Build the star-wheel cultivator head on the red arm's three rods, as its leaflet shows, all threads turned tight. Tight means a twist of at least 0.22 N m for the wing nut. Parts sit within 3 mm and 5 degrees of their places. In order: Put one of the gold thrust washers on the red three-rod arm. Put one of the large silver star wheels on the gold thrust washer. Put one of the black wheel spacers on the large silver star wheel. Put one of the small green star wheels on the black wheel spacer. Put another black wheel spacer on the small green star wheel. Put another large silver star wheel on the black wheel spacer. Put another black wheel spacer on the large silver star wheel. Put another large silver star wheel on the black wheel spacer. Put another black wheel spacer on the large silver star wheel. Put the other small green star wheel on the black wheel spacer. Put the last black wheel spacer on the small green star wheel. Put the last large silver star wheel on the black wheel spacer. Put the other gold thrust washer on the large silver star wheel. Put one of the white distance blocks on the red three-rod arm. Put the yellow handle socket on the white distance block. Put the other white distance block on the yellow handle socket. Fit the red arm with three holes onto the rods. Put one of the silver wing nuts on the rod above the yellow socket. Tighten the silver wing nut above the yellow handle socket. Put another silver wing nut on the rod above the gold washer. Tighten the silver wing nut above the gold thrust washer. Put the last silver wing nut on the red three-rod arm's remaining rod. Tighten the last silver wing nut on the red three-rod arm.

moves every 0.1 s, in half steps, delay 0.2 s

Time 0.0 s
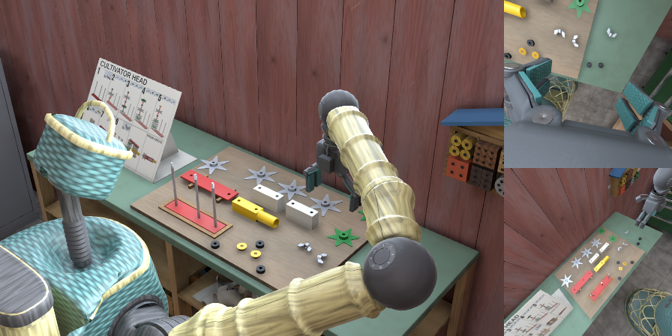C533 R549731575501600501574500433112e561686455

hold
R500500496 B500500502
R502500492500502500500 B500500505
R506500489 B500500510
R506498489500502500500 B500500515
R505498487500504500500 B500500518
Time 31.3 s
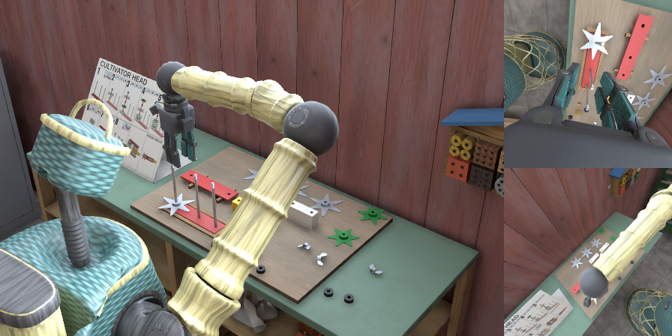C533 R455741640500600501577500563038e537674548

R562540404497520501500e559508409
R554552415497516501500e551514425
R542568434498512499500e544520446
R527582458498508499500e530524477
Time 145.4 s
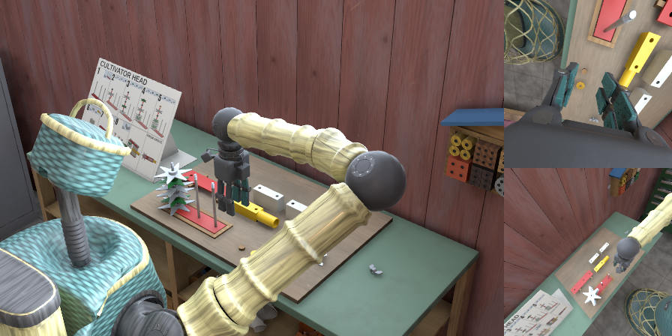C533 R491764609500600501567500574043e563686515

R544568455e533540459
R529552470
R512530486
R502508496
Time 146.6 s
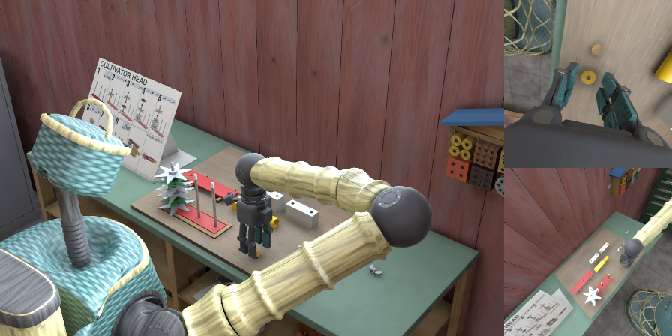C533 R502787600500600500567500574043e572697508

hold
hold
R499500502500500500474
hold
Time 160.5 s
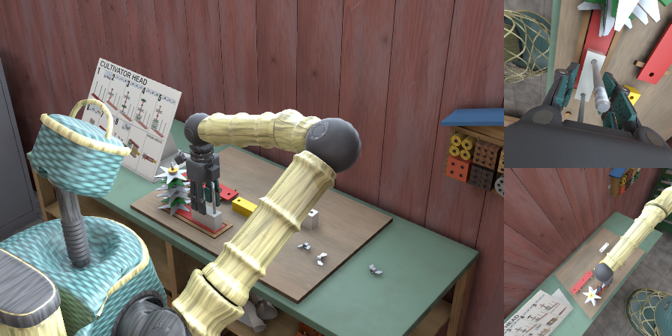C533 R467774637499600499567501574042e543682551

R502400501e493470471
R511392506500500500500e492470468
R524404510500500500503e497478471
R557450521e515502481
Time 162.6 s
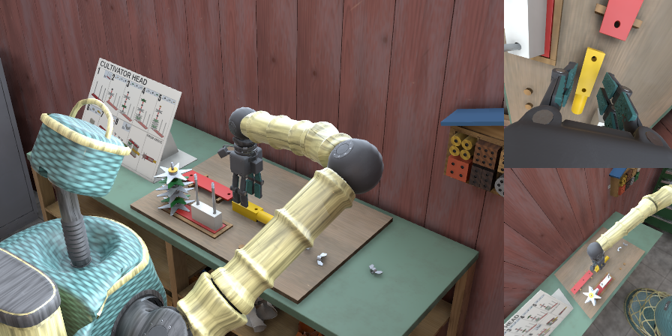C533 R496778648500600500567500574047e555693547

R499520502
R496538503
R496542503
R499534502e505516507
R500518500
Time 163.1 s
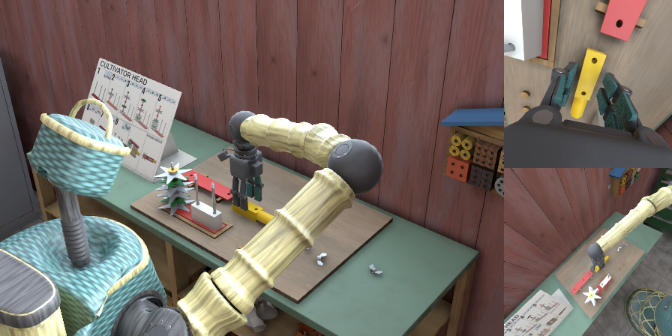C533 R496784648500600499567500574047e555695549

hold
hold
R498500499502500501475
R500500500
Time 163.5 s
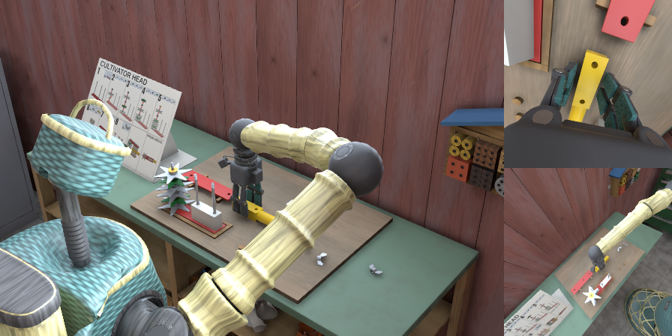C533 R496787648500600499567500574047e556696549

hold
hold
hold
hold
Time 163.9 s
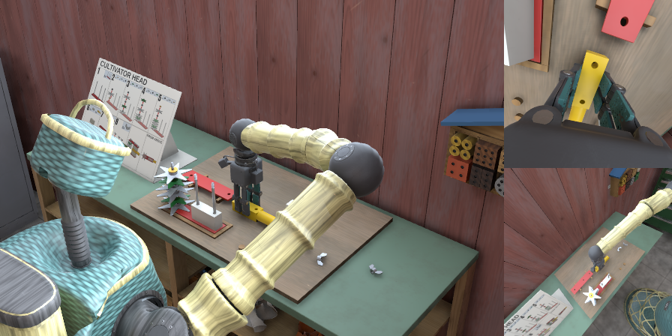C533 R496787648500600500567500574032e556697549

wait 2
R495472497
R488440496e490474488
R473408490501500498500e483460484
R462392487e476452481
R455388483e472448481
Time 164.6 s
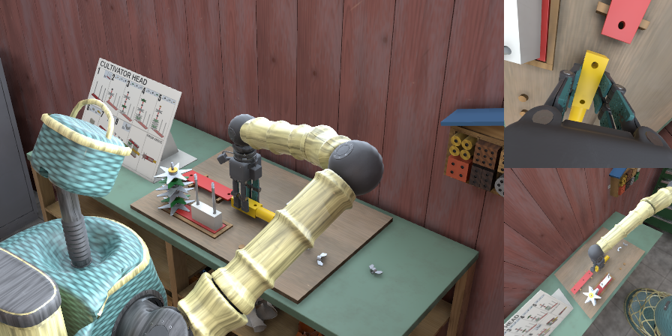C533 R494779647500600500567500574032e554691547

R451388481e469450481
R449388482e466450482
R445396480500500500500e465452484
R433426476e466458491
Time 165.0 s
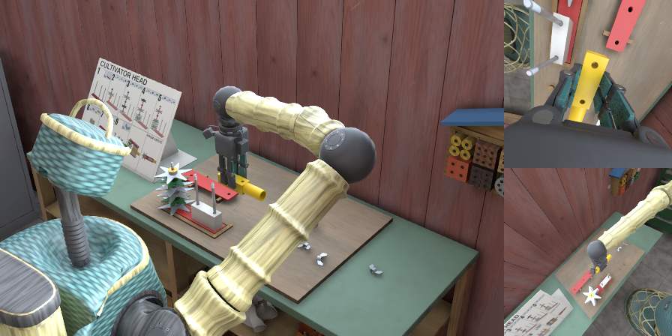C533 R484755643500600501567499574032e548680542

R426462472e469468499
R441506478500500500500e480486508
R465534486e494500511
R485530494
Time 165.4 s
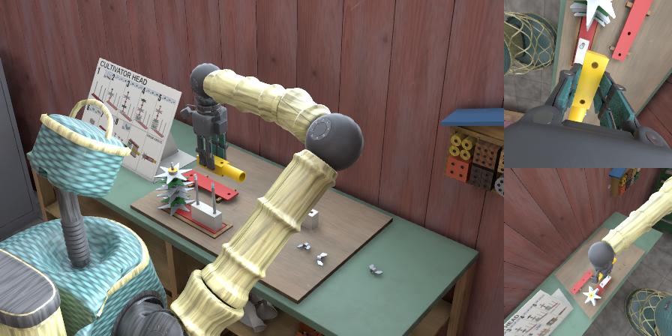C533 R470742638500600501567499574032e541673542

R496510498
hold
hold
hold
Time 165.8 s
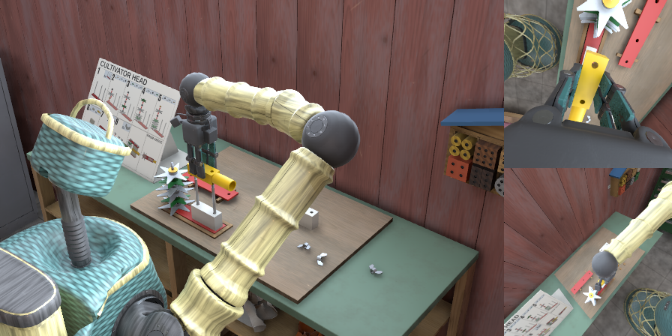C533 R467747637500600501567499574032e541674543

R500502500499500502500
R500506500
R500510500497500501500
R500510500
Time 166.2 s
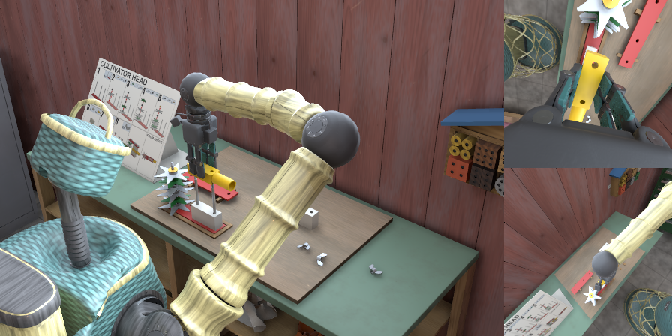C533 R467747637499600501567500574032e542675543

R500510500
R500510500
R500510500
R498508499
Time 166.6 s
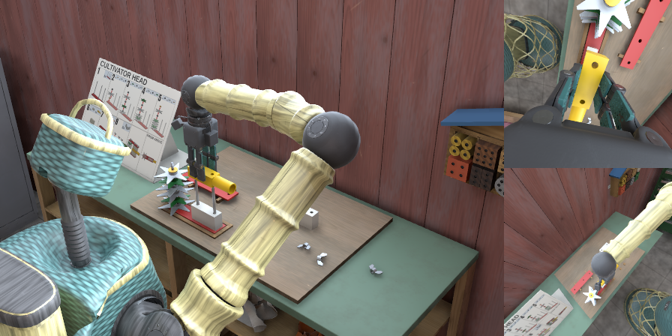C533 R467750637499600500567501574032e542675544

R498508499
R498508499
R500504500
R500500500
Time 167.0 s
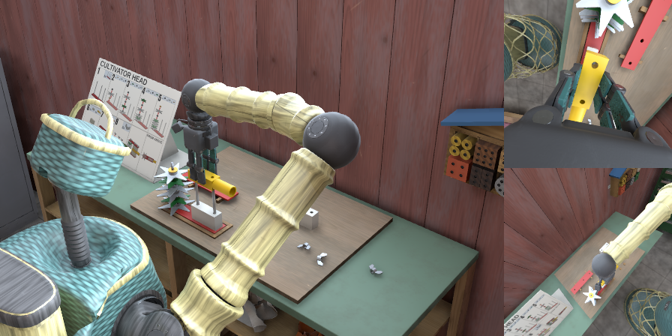C533 R467752637499600500567501574032e542676544

hold
hold
R498518499
R498540499e510516512
R500554500e512522515
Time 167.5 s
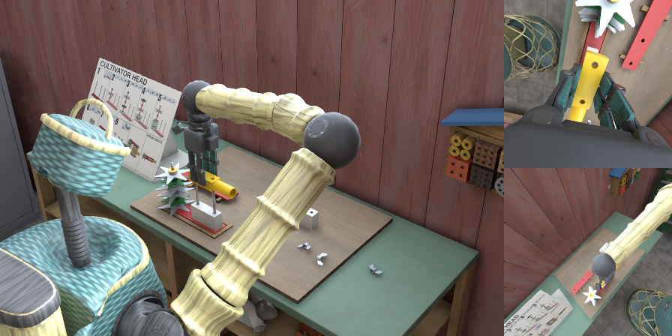C533 R467753637499600500567501574032e542676545

R500556500e508520515
R498554499e506518514
R499550502
R500538500
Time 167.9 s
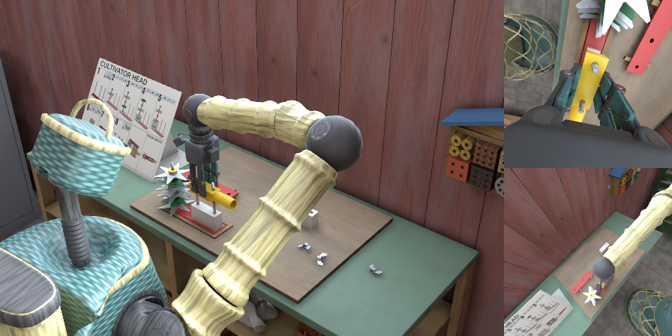C533 R467765637499600500567501574032e544681549

R498528499502500501512
R498512499
R500502500500500500500
R500500500
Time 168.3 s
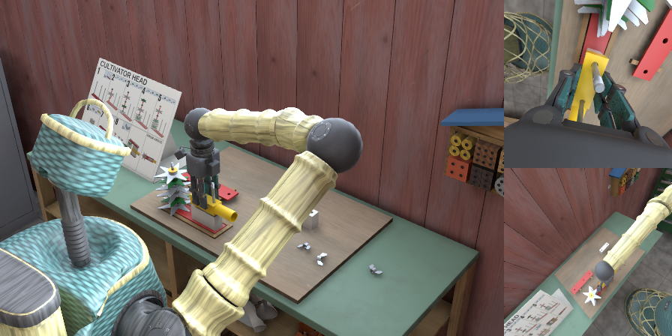C533 R467773637499600501567500574043e544682550

hold
hold
hold
R500472500
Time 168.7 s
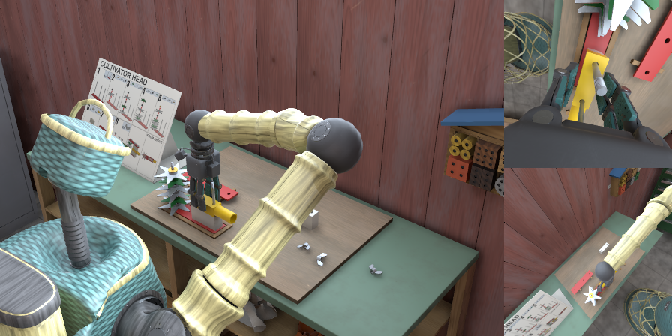C533 R467773637499600501567500574044e544682550

R500442500e497484485
R498414499e496478478
R502400501e492472473
R520398501e497474467
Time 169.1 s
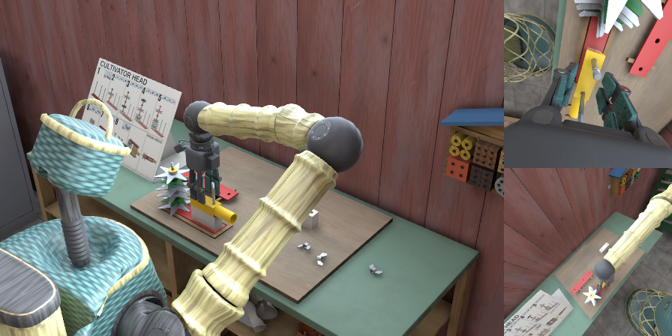C533 R467762637499600501567500574044e544679547

R543416500e509486462
R575466499e529508463
R598516500e546528465
R608542501498498499500e554538467
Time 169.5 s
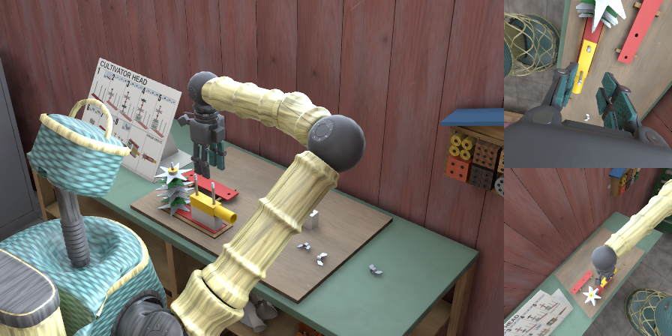C533 R476745637499600501567500574044e546677539

R606548500e551540468
R603548498e546540468
R605548499e544540469
R606548500e541540470
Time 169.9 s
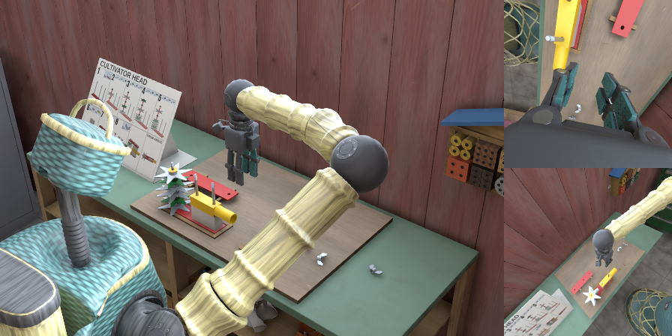C533 R499755637499600500566501575044e557685532

R604548501e538540470
R600546499e535540473
R596546499e531538476
R575542499e523530483
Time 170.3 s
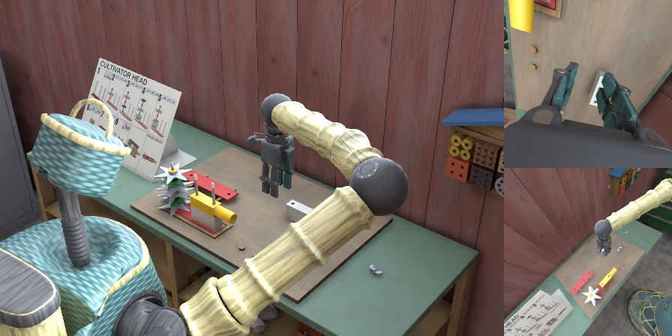C533 R522766636499600500566501575044e566695525

R552536500500500496500e516522491
R522520501
R504504500501500498500
hold
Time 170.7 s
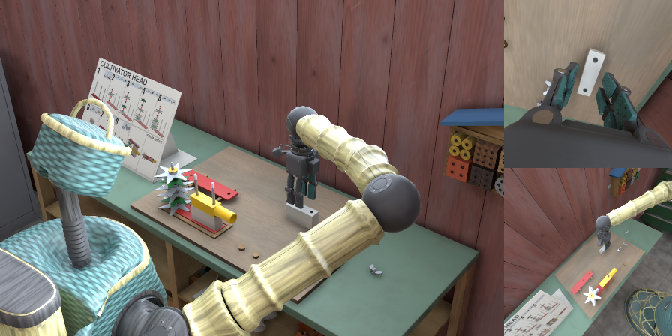C533 R535773636500600500566500575044e570700523

hold
hold
hold
hold
hold
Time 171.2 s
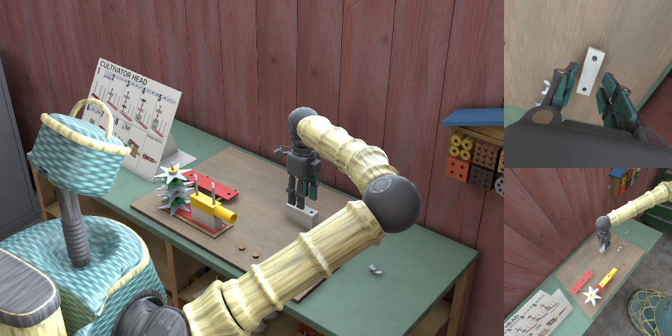C533 R535773636500600500566500575044e570700522

R497498501
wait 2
R500500500
hold
R499510502
R498530504
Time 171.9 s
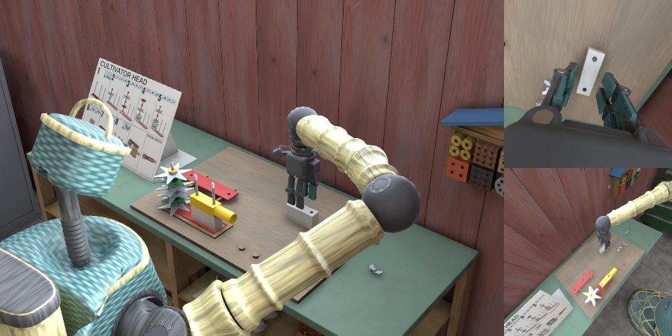C533 R534773636500600500566500575044e570700522

R500542504
R501540503
R500526500
R498510499
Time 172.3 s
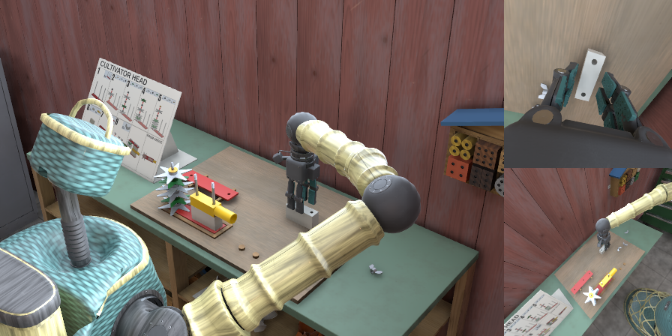C533 R535780637500600500566500575044e571702524

hold
hold
R500500500500500500476
hold
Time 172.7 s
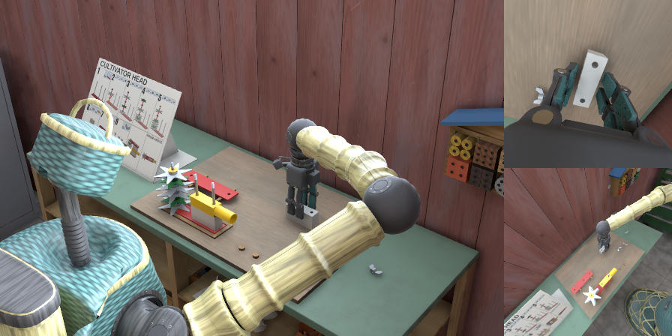C533 R534782637500600500566500575044e571702524

hold
hold
hold
hold
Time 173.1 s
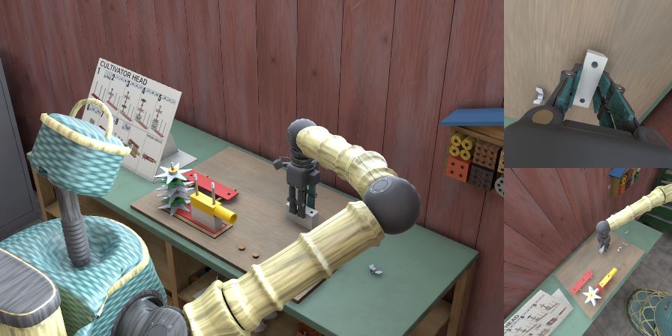C533 R535782637500600500566500575029e571702524

R490474502e497494496
R477446501e489482499
R453426500e480466503
R430420499e472456510
R416420501e466452518
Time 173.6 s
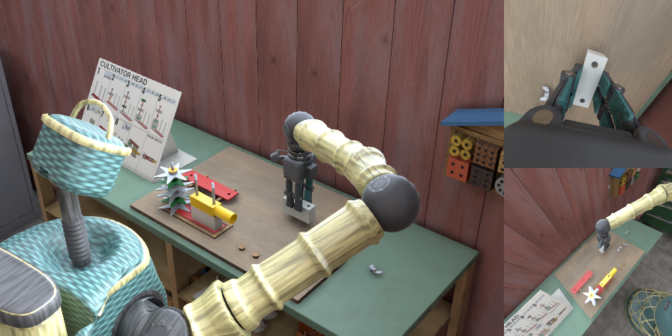C533 R529773637500600500566500575029e569698524

R411422501497500501500e462452521
R411422501e462454521
R411424501e460456520
R410424500e457456521
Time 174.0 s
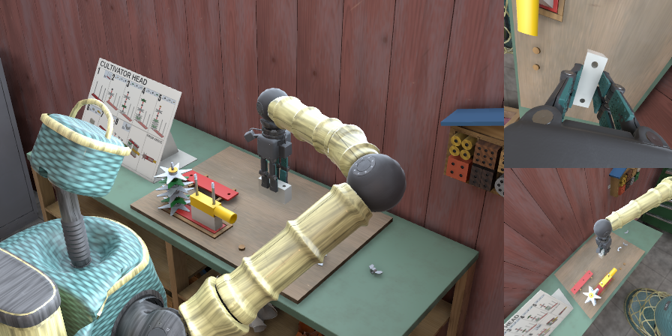C533 R511755637500600500566500575029e561688528

R407428501499500502500e455456521
R402438500e452458527
R395454501e450462530
R394480500e452468536
